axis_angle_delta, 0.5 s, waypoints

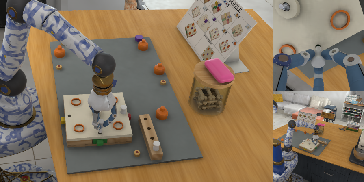R 327 -285 106, 0 0 -100, 35 -94 0, 14, tips 0 -16 146, 12 7 146, -12 7 146. Base. Camera 17 -1304 1152, 30 71 -64, 94 -32 9

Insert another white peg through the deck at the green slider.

position: 0.0 0.0 -0.5; rotation: 0.23 0.76 0.60 0.8; gripper: 0.0; thumb: 0.0 1.2 -0.6; index: -1.5 -0.9 -0.9; middle: 1.5 -0.9 -0.9
base: 0.0 0.0 0.0
